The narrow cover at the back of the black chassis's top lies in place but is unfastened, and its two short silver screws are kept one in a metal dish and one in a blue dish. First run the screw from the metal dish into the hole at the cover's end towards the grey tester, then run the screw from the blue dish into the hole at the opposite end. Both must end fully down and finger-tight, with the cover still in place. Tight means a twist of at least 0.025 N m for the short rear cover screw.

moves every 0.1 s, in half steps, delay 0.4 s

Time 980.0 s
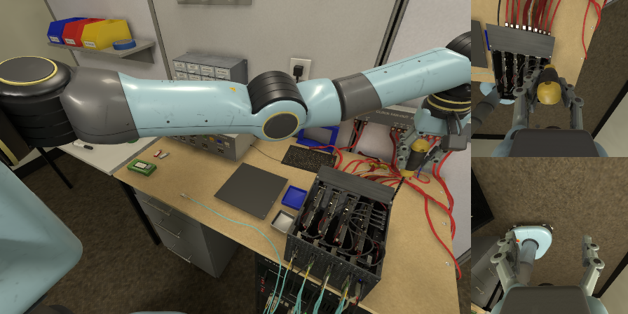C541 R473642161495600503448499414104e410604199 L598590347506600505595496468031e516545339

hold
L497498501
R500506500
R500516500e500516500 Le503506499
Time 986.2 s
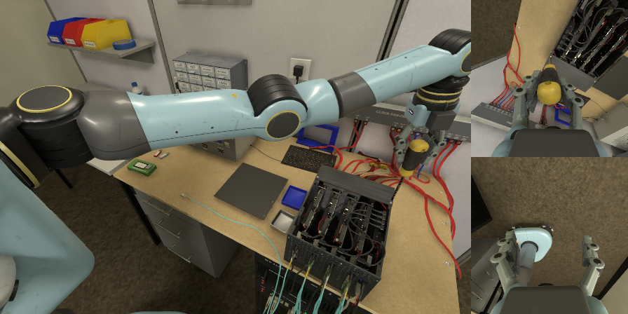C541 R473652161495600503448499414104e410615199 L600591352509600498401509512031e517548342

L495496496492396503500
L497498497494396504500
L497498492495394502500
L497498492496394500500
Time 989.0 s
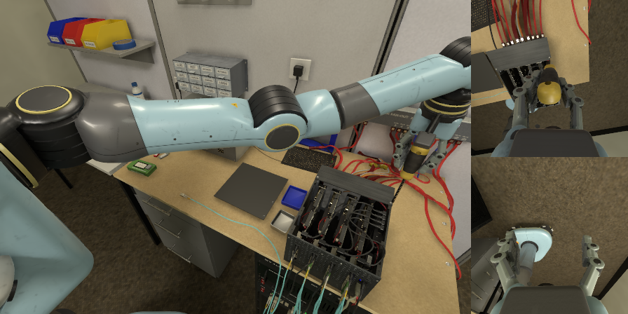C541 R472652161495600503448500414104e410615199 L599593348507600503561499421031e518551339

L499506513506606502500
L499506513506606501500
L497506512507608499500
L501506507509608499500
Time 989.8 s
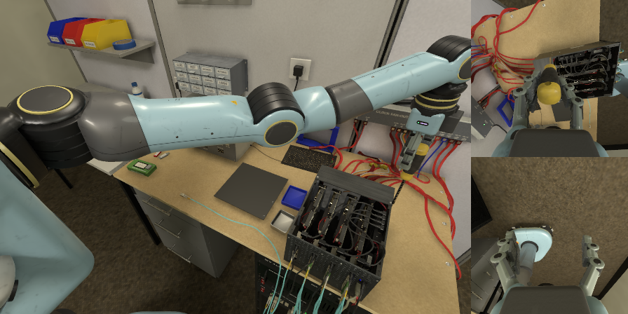C541 R473652161495600503448500414104e410615199 L599593352508600498421506439031e517552342

L499506502504526502500
hold
hold
L496500500502500501500
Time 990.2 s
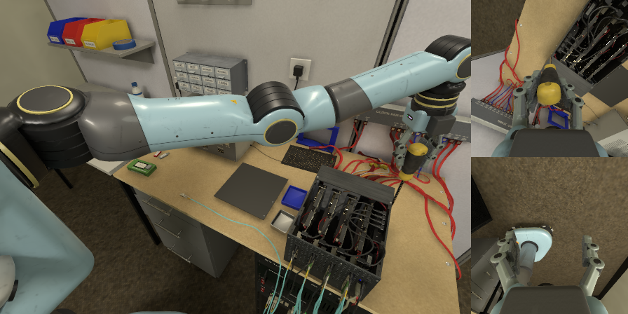C541 R473652161495600503448499414104e410615199 L600593352510599497401510507031e517551343

L496492498
L498484499
L496482500500492500500
L495486502496452500500
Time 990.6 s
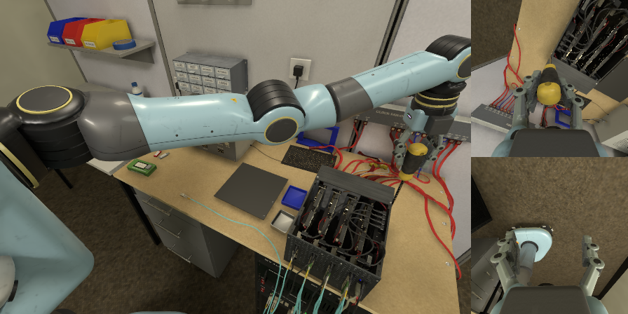C541 R473652161495600503448499414104e410615199 L600593352510599497401510512031e517550343

L493494501493408501500
L494498499490388502500
L496500494492386503500
L497498492492384503500
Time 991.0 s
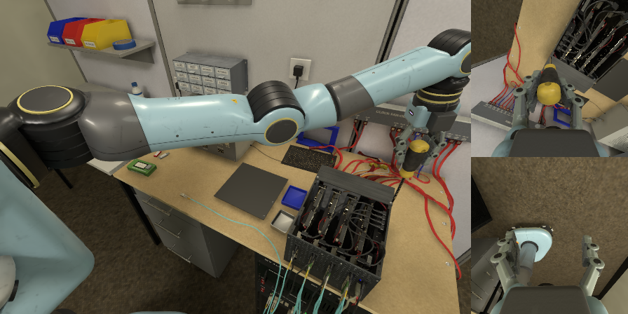C541 R473652161495600503448499414104e410615199 L599590352510600498401510506031e517551343

L499498493492384503500
L499498493493384501500
L498498490494384499500
L498498490494384498500
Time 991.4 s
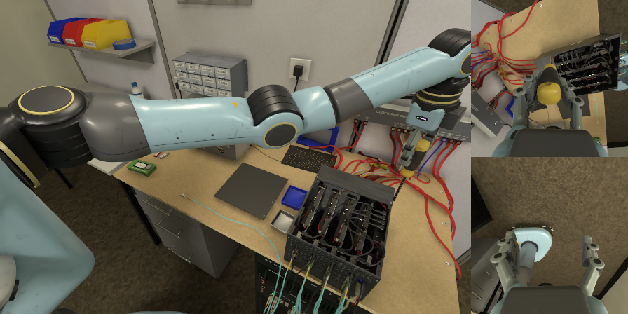C541 R473652161495600502448499414104e410615199 L599590351509600500421507439031e517553343

L499498491494392498500
L498498495496430498500
hold
hold
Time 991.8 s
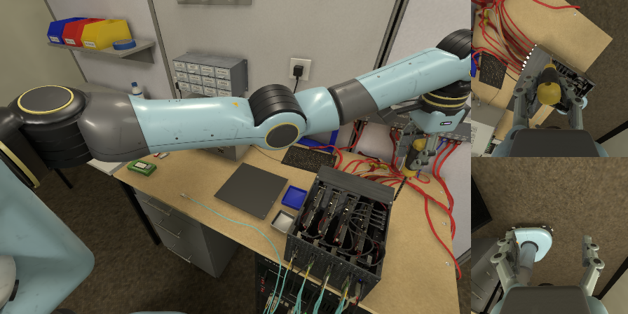C541 R473652161495600503448499414104e410615199 L598590349507600503506502400031e517552340

L500498500500500500500
hold
hold
L499502502501518503500
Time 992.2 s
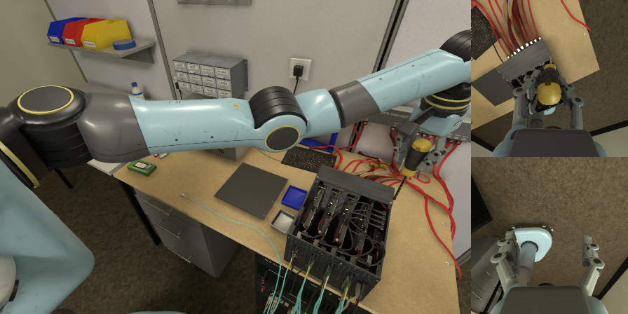C541 R473652161495600503448499414104e410615199 L598590348507600504546500411031e518552339

L496506505501534503500
L498506506501540503500
L503504503502538505500
L501502503501526503500
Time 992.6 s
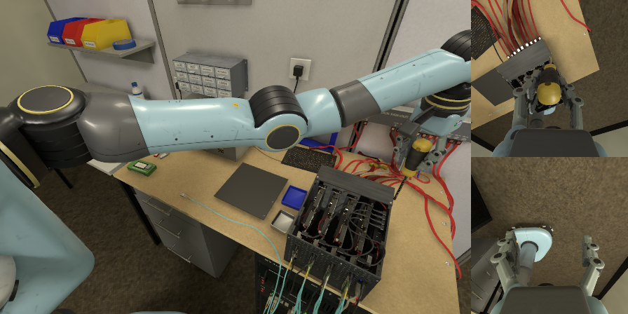C541 R473652161495600503448499414104e410615199 L598590348506600504544501410031e518552339

L498500499
L499504502
hold
L498502499
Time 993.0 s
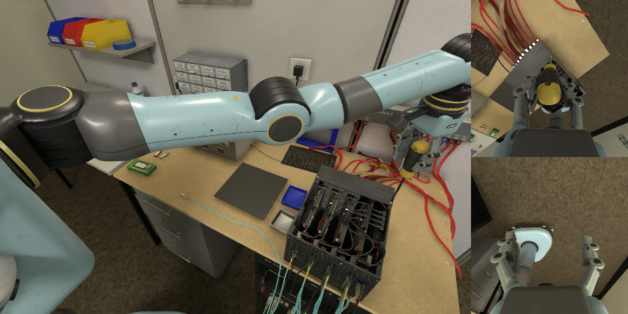C541 R473652162495600502448499414104e410615199 L599592349504600503518502402031e518548339

L498506499
L499510502
L500514500
hold
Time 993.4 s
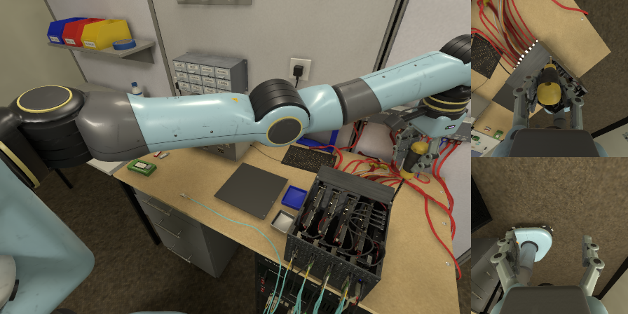C541 R473652161495600503448499414104e410615199 L598592349505600503516502401031e518549339

hold
hold
L500506500499492502500
L500498500499486502500
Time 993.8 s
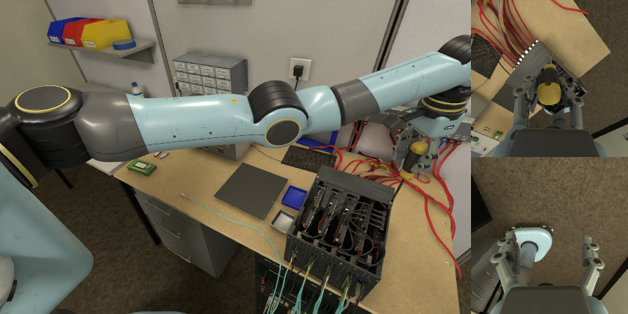C541 R472652161495600503448500414104e410615199 L598592349505600503516502401031e518550339

L500496500499488502500
hold
L498500499
L500506500
L500510500
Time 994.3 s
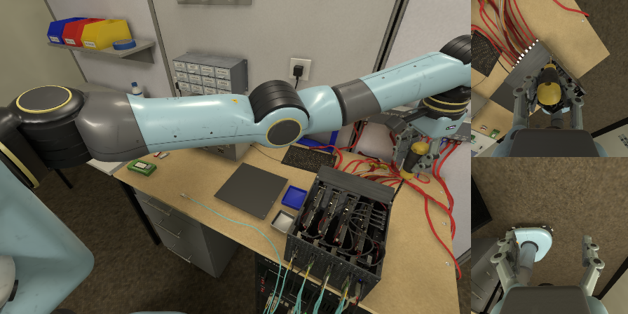C541 R472652161495600503448499414104e410615199 L598592349505600503520502402031e518549339

L499516502500504500500
L498518504500524500500
L499518506502546501500
L500518504504558502500
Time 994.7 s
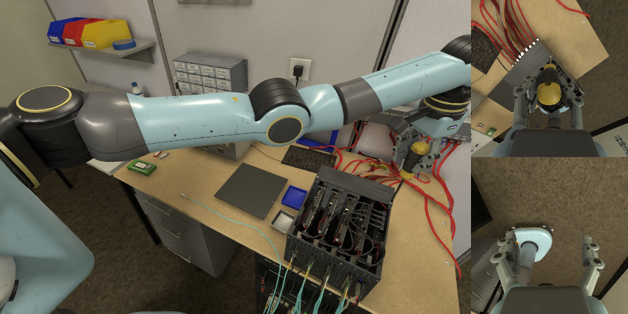C541 R473652161495600503448499414104e410615199 L598592349504600503523502403031e518548338

L501518507504564502500
L503518508503566503500
L503518508503566503500
L502518505504564502500
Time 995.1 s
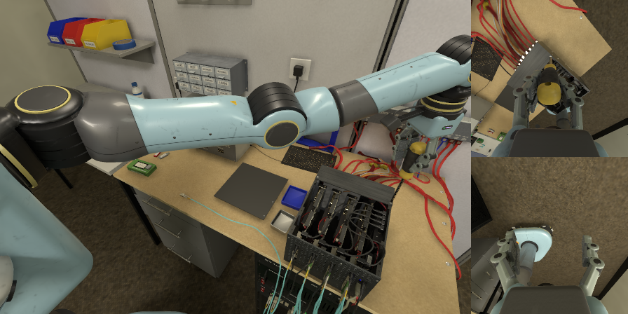C541 R472652161495600503448500414104e410615199 L598592349506600503507503400031e518551340

L502518505504556502500
L504518506501534503500
L504518502501514503500
hold
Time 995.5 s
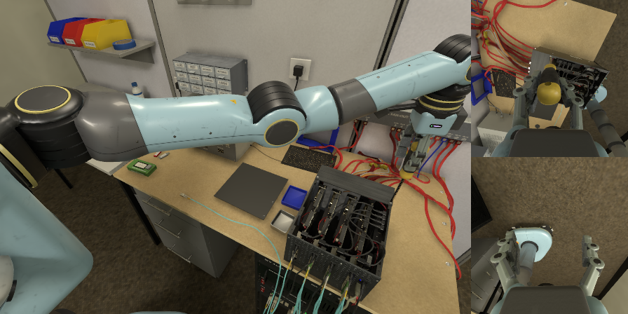C541 R472652161495600503448500414104e410615199 L598592351506600502461505408031e518550340

hold
hold
L501508503
L501498503
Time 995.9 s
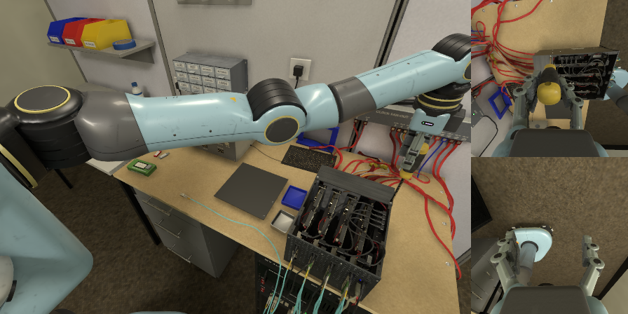C541 R472652161495600503448500414104e410615199 L599592351507600502438505422031e518549341

L499492502
L497486501
hold
L500494500
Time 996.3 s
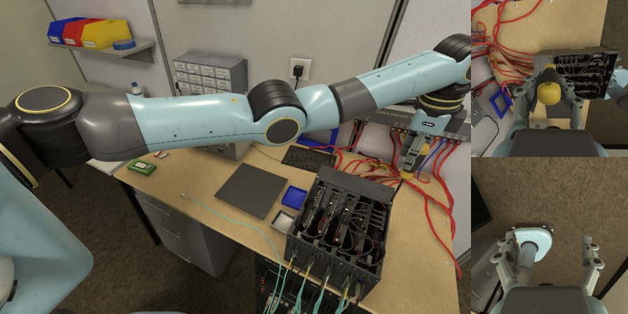C541 R472652161495600503448499414104e410615199 L599592351506600502437505422031e518550340

hold
hold
L496500494499454497500
L494504493494406498500
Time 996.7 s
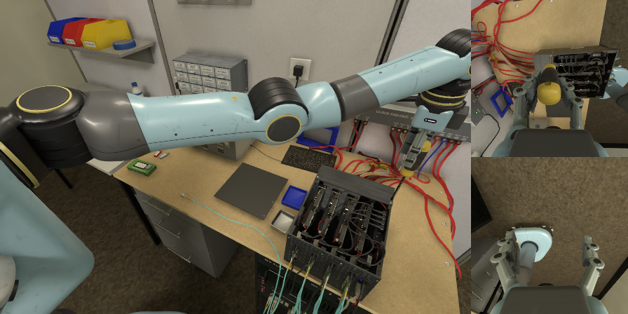C541 R473652161495600503448499414104e410615199 L599590351506600502437505422031e518549340

L495504491494388499500
L498500490494388499500
L498498488494388498500
L500498489494396498500
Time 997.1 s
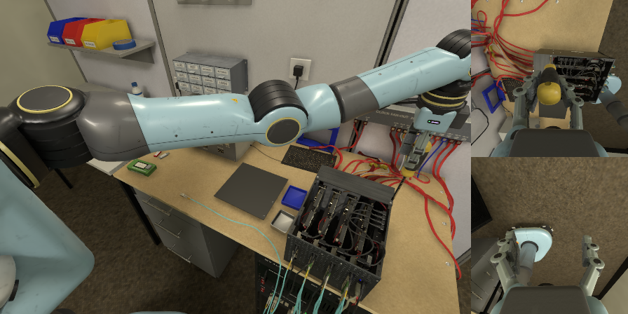C541 R473652161495600503448499414104e410615199 L598591350506600503457506410031e518550340

L502500496496434500500
L502502501
L501502503498496499500
L499504502
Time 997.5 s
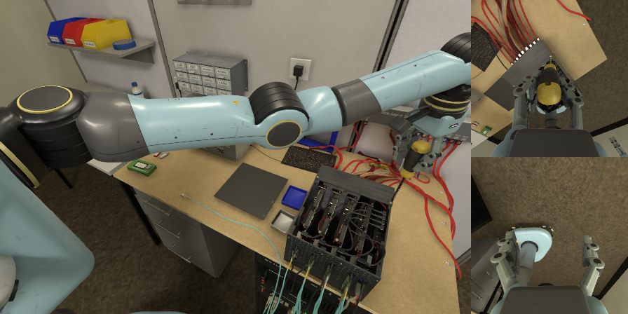C541 R473652161495600503448499414104e410615199 L598591349505600504537502407031e518550339

L499510502
L498514499502506501500
L497516501504534502500
L498516506504566502500
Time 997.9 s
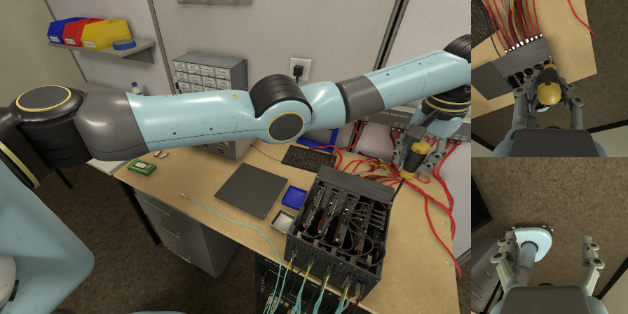C541 R473652161495600503448499414104e410615199 L599592348504600503555500416031e518546338

L496516509504580502500
L498516510504584502500
L501516509506584502500
L502516505507584503500
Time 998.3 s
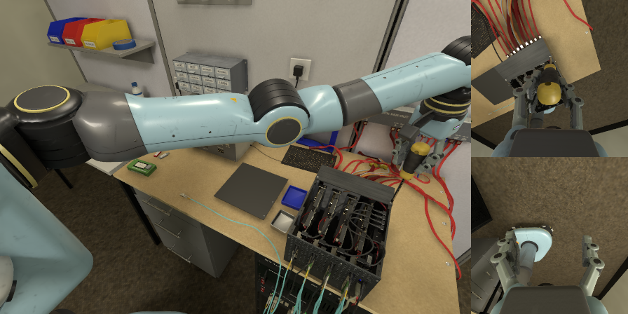C541 R472652161495600503448500414104e410615199 L598592348505600504540501408031e518548338

L503516508506584502500
L503516508506586502500
L505516509506586502500
L504516506506584501500
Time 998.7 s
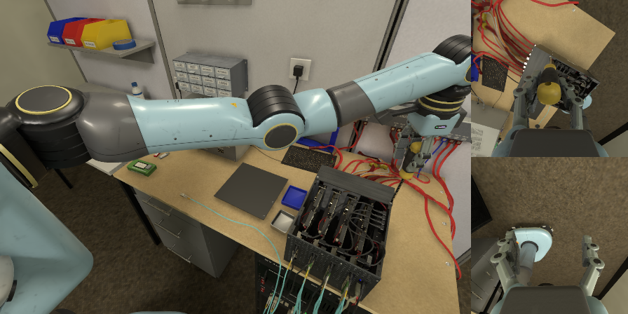C541 R472652161495600503448500414104e410615199 L598592350507600502481504402031e517552340

L504516506506584501500
L508516506506578502500
L505516504504550502500
L504516502504520502500
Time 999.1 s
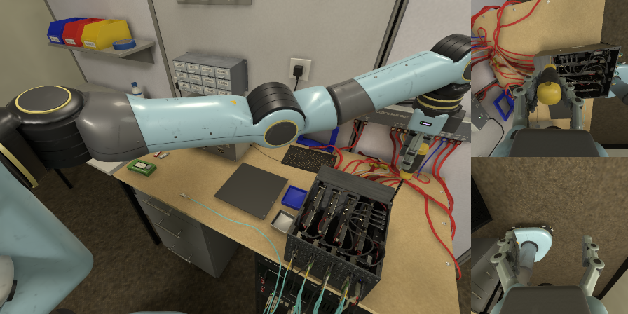C541 R472652161495600503448500414104e410615199 L599592351507600501427506432031e517551341

hold
hold
L502508501
L502500501
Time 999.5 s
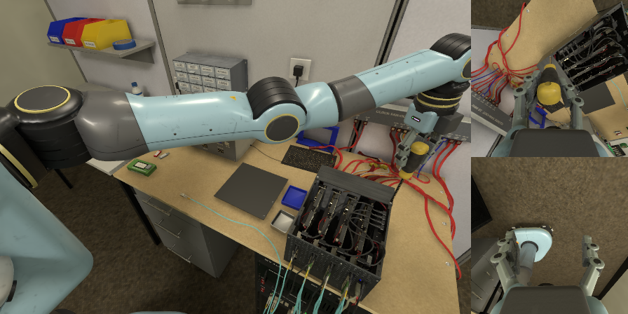C541 R472652161495600503448500414104e410615199 L599592352508600500405508469031e518549341

L499496502
R500498500 L499492502500494500500
L496492498498460499500
L493494495496422498500
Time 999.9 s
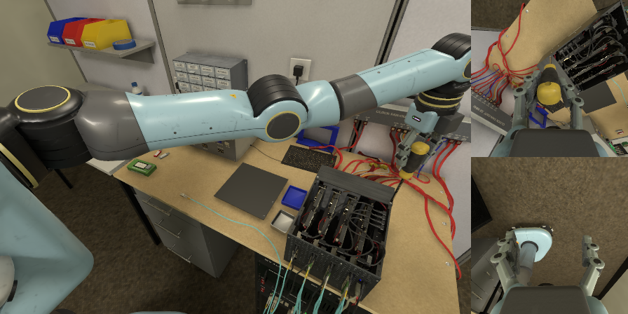C541 R472652161495600503448499414104e410615199 L600592352507600500405507470031e518548341

L489500495494404498500
L492500494494402499500
L496500494493402501500
L496498490494400499500
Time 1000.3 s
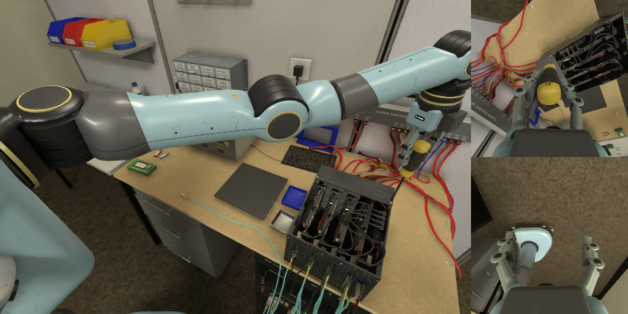C541 R473652161495600503448499414104e410615199 L599591352507600501413507452031e518548341

L495498491494400498500
L501500494494400499500
L501498492494400499500
L504496491496408500500
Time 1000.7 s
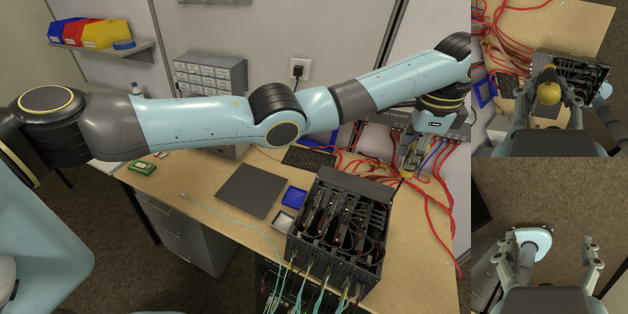C541 R473652161495600502448499414104e410615199 L598591351506600503459505409031e517551341

L501500494498442499500
L499502497
hold
L499504502498500499500
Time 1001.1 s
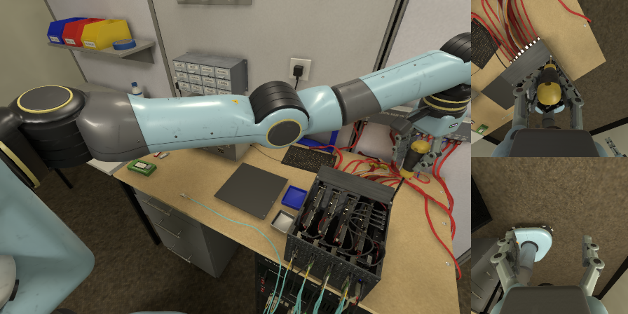C541 R473652161495600502448499414104e410615199 L598591349504600503540501408031e518550339

L497508501
L499514502500506500500
L498516504502534501500
L498516506504566502500
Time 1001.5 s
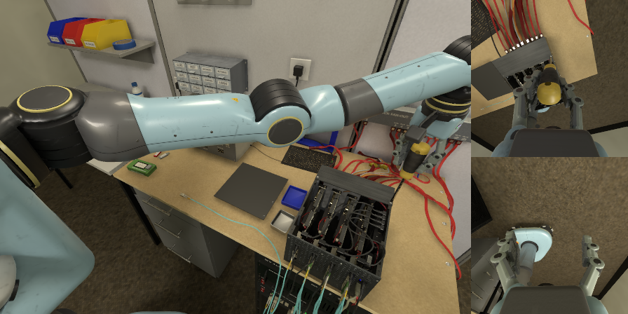C541 R473652161495600503448499414104e410615199 L599592348504600503555501416031e518548338

L499516506506582502500
L499516508506584502500
L501516507506584502500
L501516507506584502500
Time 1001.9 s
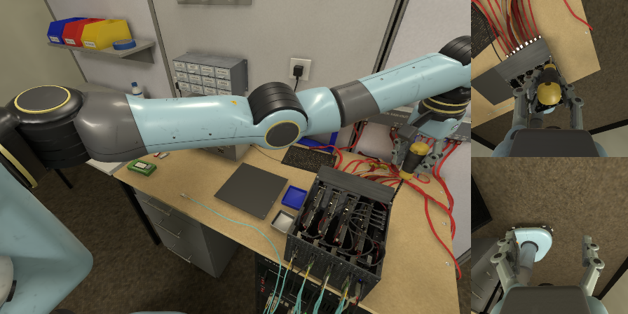C541 R472652161495600503448500414104e410615199 L598592349505600503540501409031e518550339

L503516508506584502500
L503516508506584502500
L506516507506584502500
L506516507506586502500
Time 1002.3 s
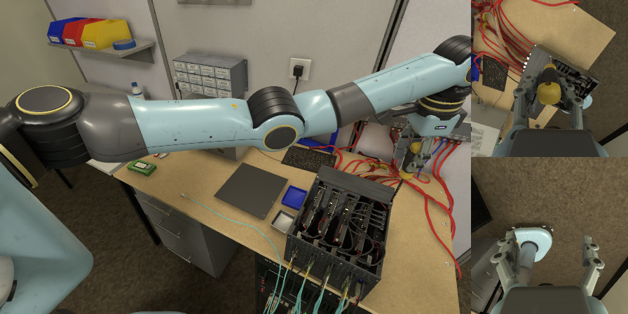C541 R472652161495600503448500414104e410615199 L598592350506600503488504401031e517553340

L507516505506586502500
L506516507504578502500
L505516504504550502500
hold
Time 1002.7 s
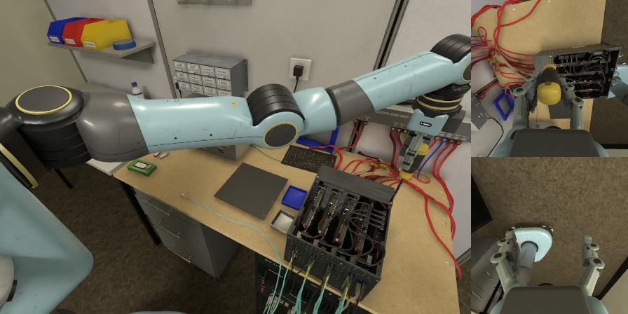C541 R472652161495600503448500414104e410615199 L598592351507600502428507431031e517552341

hold
hold
L502508501
L500500500
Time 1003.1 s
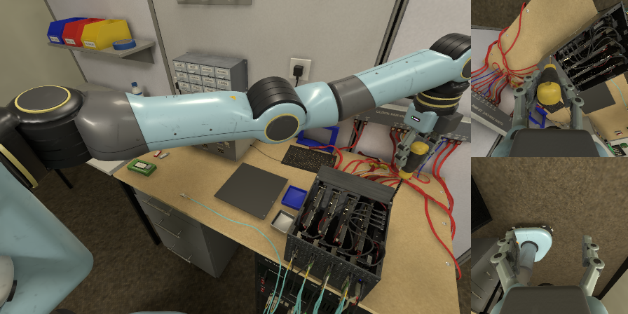C541 R472652161495600503448500414104e410615199 L599592352508600500405507470031e518549341

L499496502500502500500
L500492500500494500500
L494492498498460499500
L495494496496422500500
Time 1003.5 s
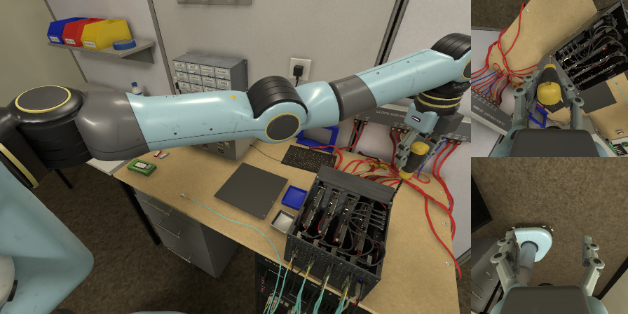C541 R473652161495600503448499414104e410615199 L599592352507600500405507470031e518548341

L493500497494404499500
L494498493494402499500
L493500495494402499500
L495498491494400499500
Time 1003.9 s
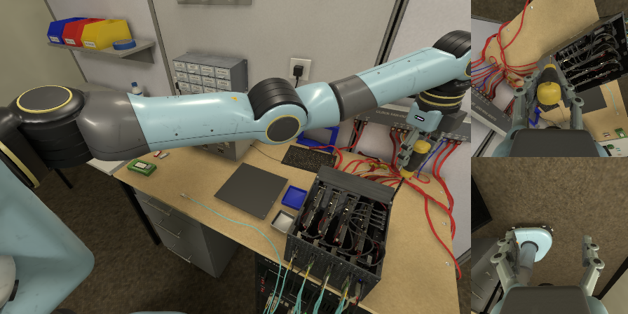C541 R473652161495600503448499414104e410615199 L599591352507600502413507452031e518549341

L497500492494400499500
L499498491494400499500
L501498492494402499500
L499498491496408498500
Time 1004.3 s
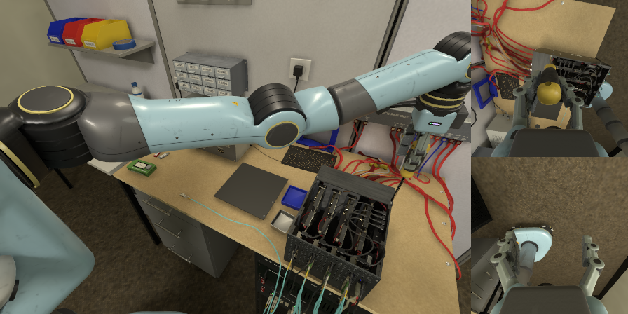C541 R473652161495600503448499414104e410615199 L598591351506600502468504406031e517551341

L501500494498442499500
L500504500498478499500
L499502502
L499504502500500500500
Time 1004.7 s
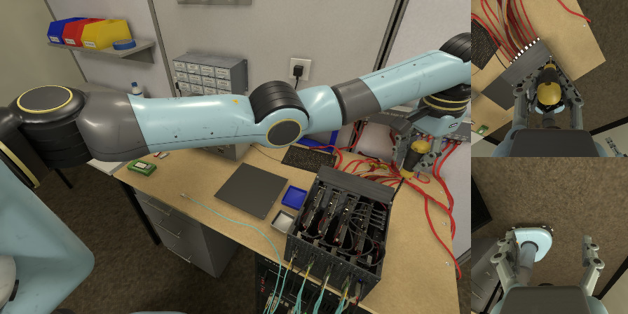C541 R473652161495600502448499414104e410615199 L598591349505600503539501408031e518550339

L500508500
L498514499500506500500
L499516502502534501500
L498516504504566502500
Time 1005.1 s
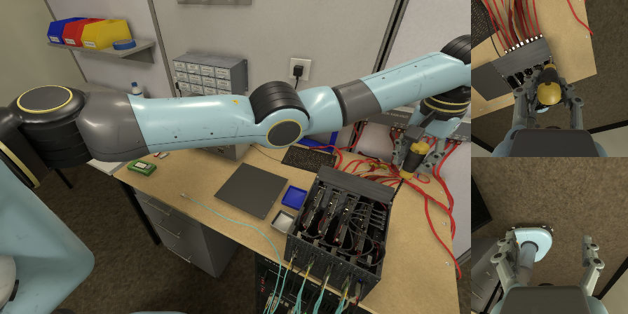C541 R473652161495600503448499414104e410615199 L598592349505600503555500416031e518550339

L497516507504582502500
L499516508504584502500
L499516506506584502500
L501516507506584502500
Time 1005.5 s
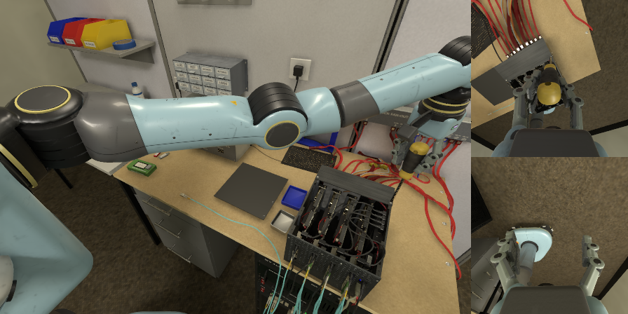C541 R472652161495600503448500414104e410615199 L598592349505600504546501411031e518550339

L504516506505584504500
L504516506505584504500
L504516506506586502500
L503516508504586502500
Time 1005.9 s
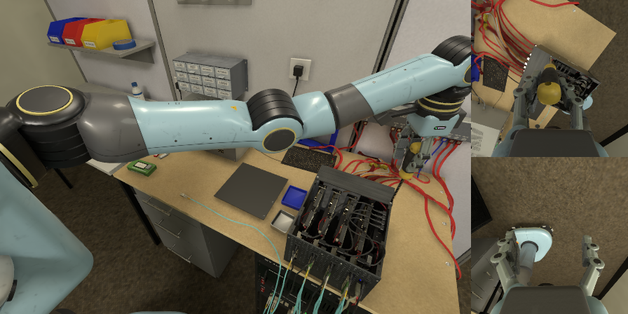C541 R472652161495600503448500414104e410615199 L598592350508600503481505402031e517554341

L503516508504584502500
L505516504506578502500
L506516502505550504500
hold
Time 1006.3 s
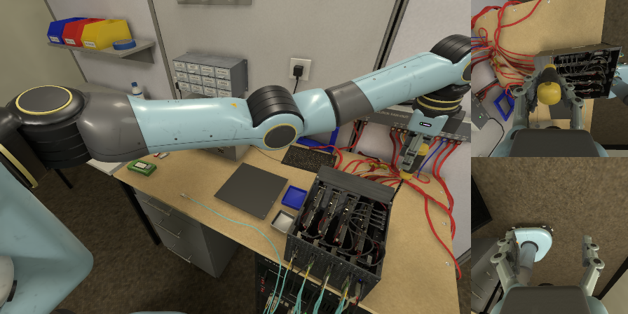C541 R472652161495600503448500414104e410615199 L599592351508600502427507432031e517553341

L501516503
hold
hold
hold
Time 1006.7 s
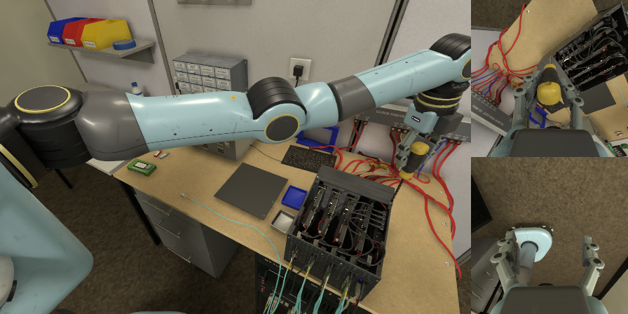C541 R472652161495600503448500414104e410615199 L600592352508600500405508470031e518549341

L499508502
L499500502
L497494501502502501500
L497490501
hold
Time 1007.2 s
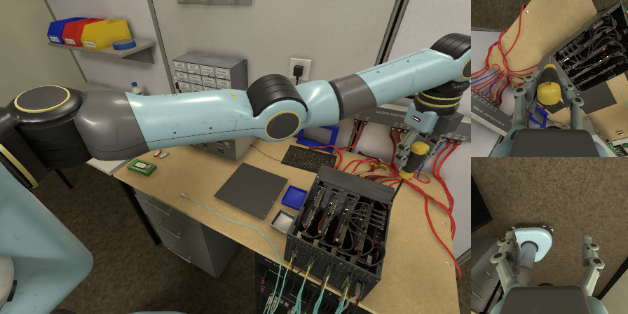C541 R472652161495600503448500414104e410615199 L600592352508600500405507470031e518548341

hold
hold
hold
hold
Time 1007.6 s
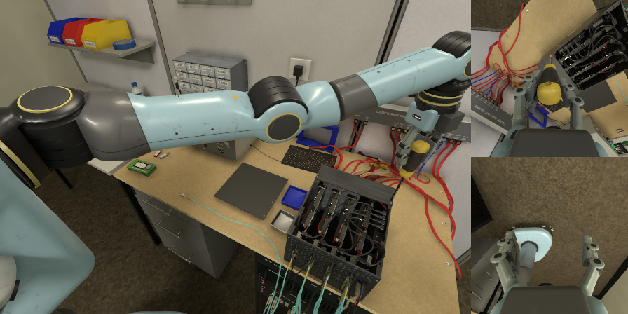C541 R473652161495600503448499414104e410615199 L600591352507600500405507471031e518548341

L498498499497458501500
L493500497496418500500
L494498493496404500500
L495500496495404502500
L497498492495402502500
L497498492496402500500
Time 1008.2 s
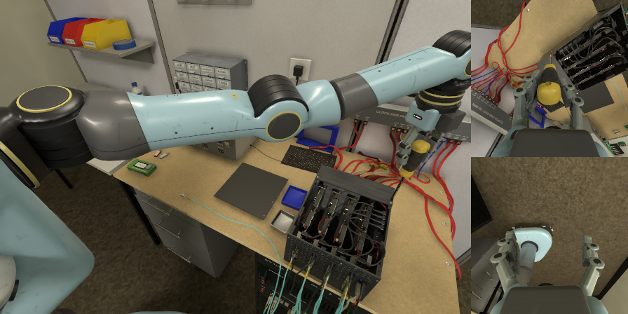C541 R473652161495600503448499414104e410615199 L599591352507600501409507460031e518547341

L498498490496404498500
L498500490496404498500
L499500493494402498500
L497498492495408496500
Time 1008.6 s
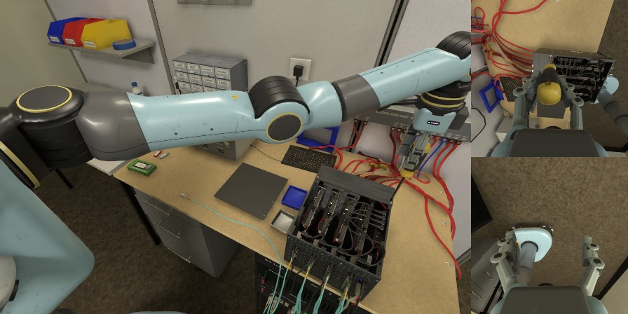C541 R473652161495600503448499414104e410615199 L599591351505600502450504414031e518547340

L497500497497442497500
L498504499
L498504499
L498504499
